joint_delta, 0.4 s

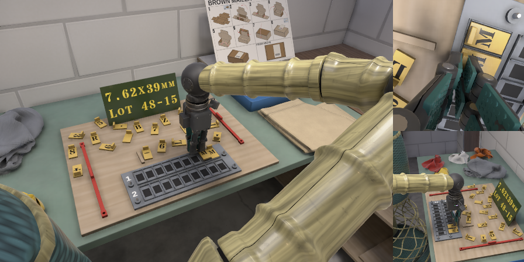R joints 124 43 55 117 -72 -71 -65, 653 -168 52, 0 0 -100, -79 -62 0, 5. Torso joints 498. Base. Camera -9 -295 632, 78 15 -61, 21 -98 2

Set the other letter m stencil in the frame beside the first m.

R498499497501496504502495 B500500500
